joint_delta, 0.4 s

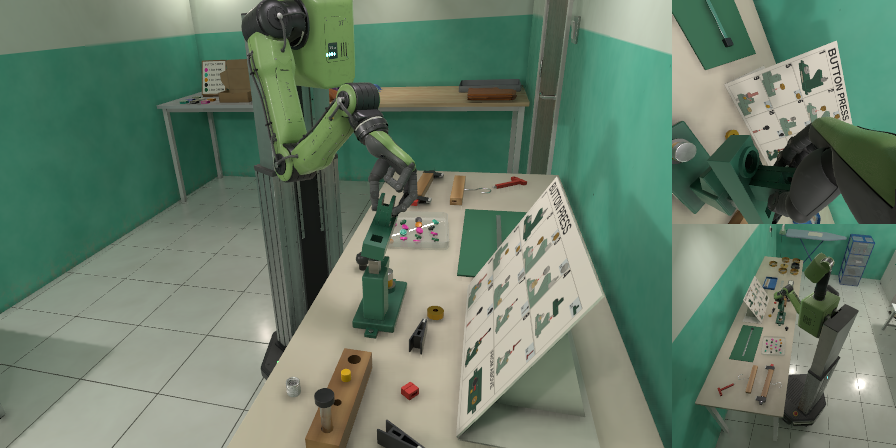R joints 18 7 115 -92 -50, 551 -243 231, 22 -57 -79, 80 57 -19, 22, tips 16 28 124, 25 65 126, 7 65 125, -10 43 55. Torso joints 833. Base. Camera 1153 -832 574, -72 56 -41, 63 77 -6

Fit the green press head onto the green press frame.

R491498493516499485t501535485i495477491m499484492r500500500 B500500500
